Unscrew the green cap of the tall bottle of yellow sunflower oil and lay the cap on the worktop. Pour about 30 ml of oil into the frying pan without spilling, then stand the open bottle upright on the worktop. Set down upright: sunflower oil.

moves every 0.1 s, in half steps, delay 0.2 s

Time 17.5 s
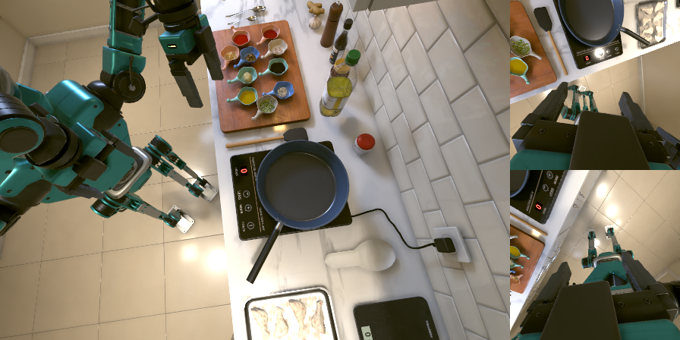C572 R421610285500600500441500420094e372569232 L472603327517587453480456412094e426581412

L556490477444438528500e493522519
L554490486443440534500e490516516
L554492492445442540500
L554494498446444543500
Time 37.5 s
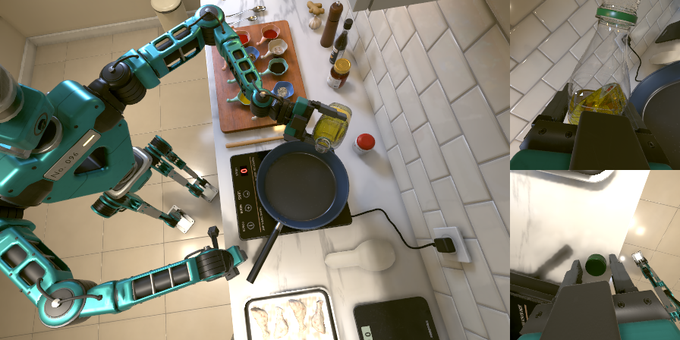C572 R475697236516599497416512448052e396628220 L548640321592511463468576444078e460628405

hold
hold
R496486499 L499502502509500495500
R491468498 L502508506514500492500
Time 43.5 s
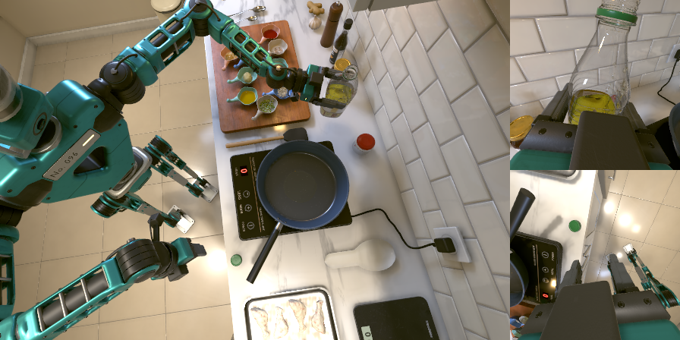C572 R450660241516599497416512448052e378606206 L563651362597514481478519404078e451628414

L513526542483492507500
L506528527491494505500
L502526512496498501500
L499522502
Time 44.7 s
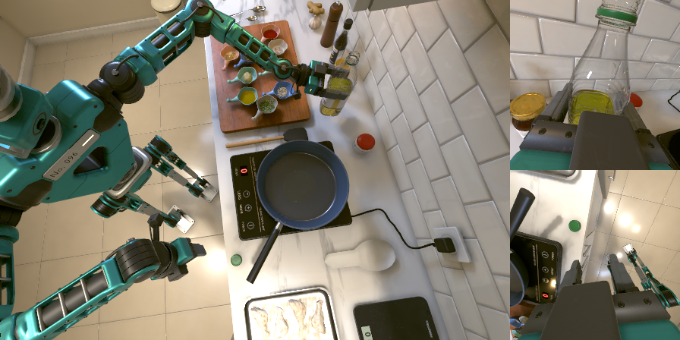C572 R450660241516599497416512448052e378606206 L567662375597517485484500401078e451628414

hold
L496502499
L484500503
L471496507
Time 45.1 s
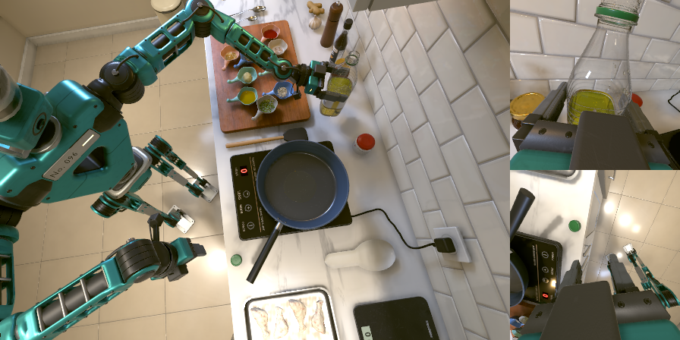C572 R450660241516599497416512448052e378606206 L567662375597517484484500401094e451628414

L452494508
L436490509e452488535
L426478512e437486542
L421466514e427484541
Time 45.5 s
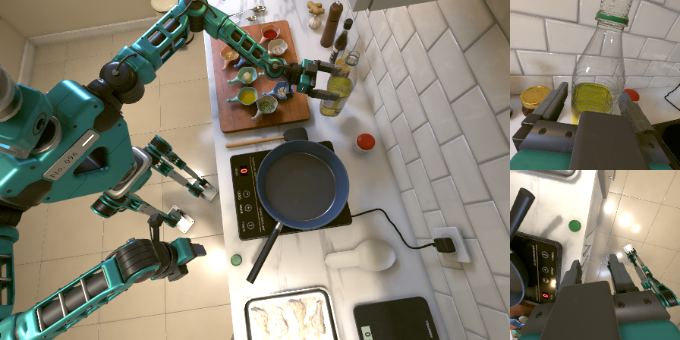C572 R450660241516599497416512448052e378606206 L559661376597517485484500401094e447627417

L414458513e423474536
L414454513e416472534
L430460511
L450472509
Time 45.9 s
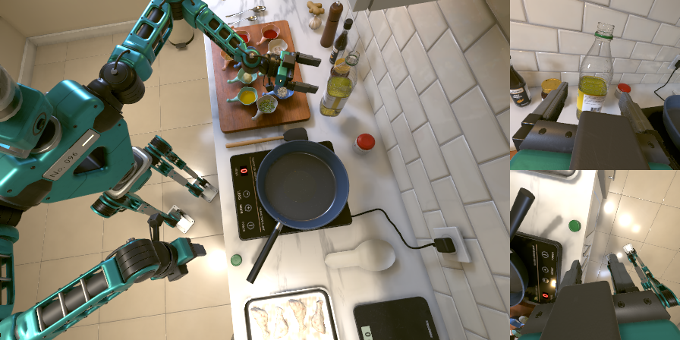C572 R450660241516599497416512448052e378606206 L540654379597517485484500401094e431622426

L476488503
L494496500
hold
hold
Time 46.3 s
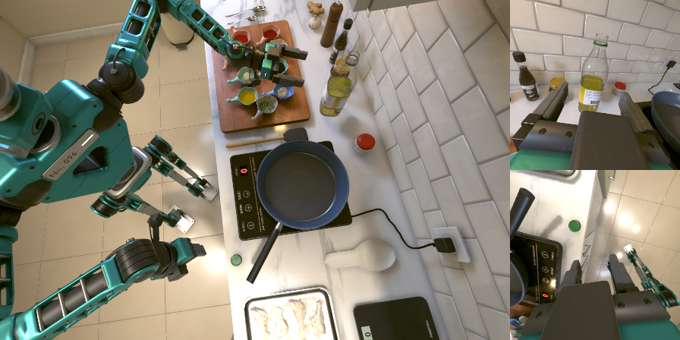C572 R450660241516599497416512448052e378605206 L531649380597517485484500401094e420619429

hold
L501500502
hold
hold
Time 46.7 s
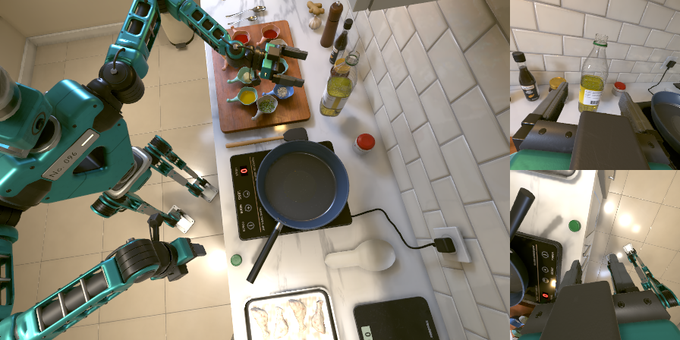C572 R450660241516599497416512448052e378605206 L531649380597517485484500401094e420619429

hold
L516508497
L536518493
L555528489
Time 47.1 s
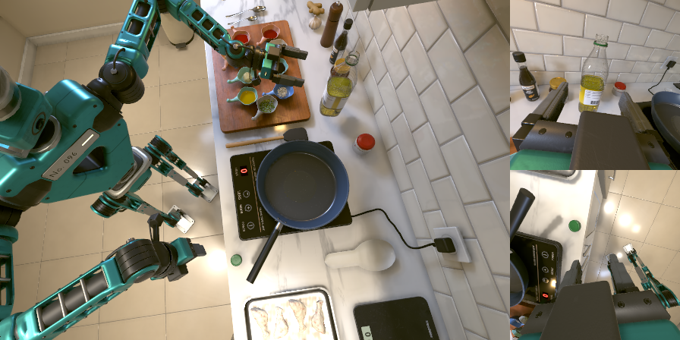C572 R450659241516599497416512448052e378605206 L533649380597517485484500401094e421619429

L568534490
L574536488
L573536486
L567530488
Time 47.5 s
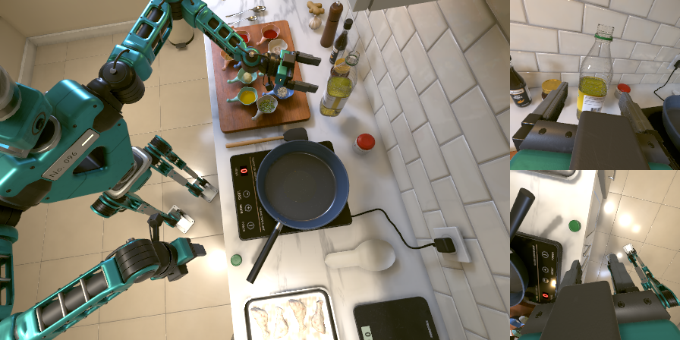C572 R450659241516599497416512448052e378605206 L547656378597517484484500401094e435624424

L562522490
L554514492
L548508492
L538506493
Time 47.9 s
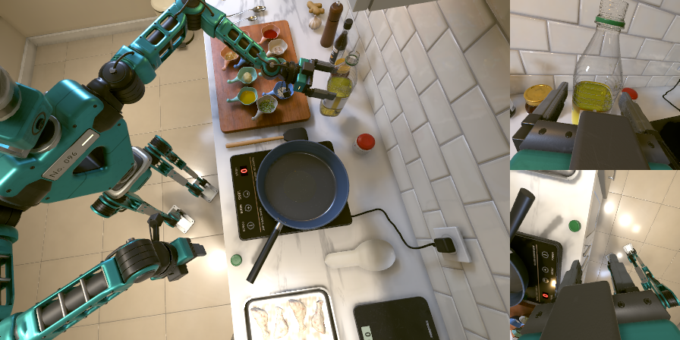C572 R450660241516599497416512448052e378605206 L561661376597517484484500401094e447627417

L526504496
L512502498
L504500499
hold
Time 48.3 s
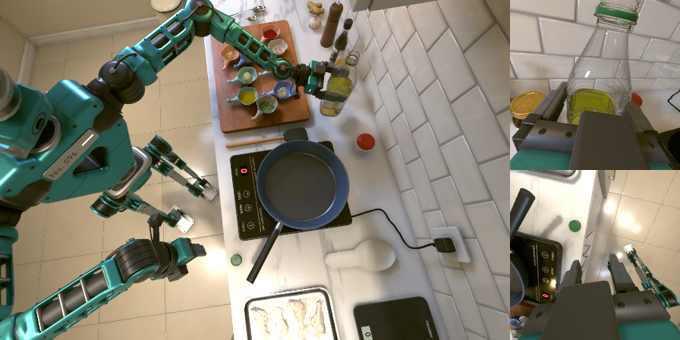C572 R450660241516599497416512448052e378605206 L567662375597517484484500401094e451628414

L500500500500500500469
hold
hold
hold
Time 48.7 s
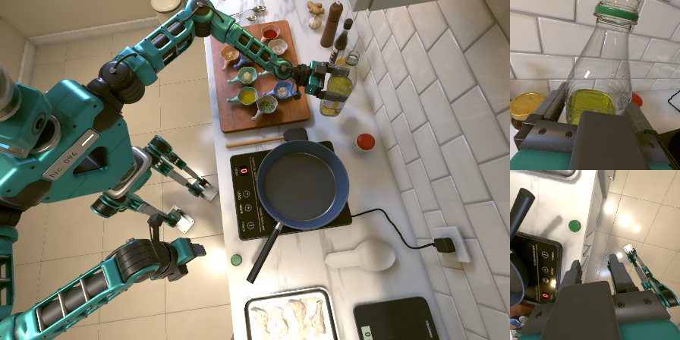C572 R450660241516599497416512448052e378605206 L567662374597517484484500401087e451628413

L500500500
hold
hold
hold
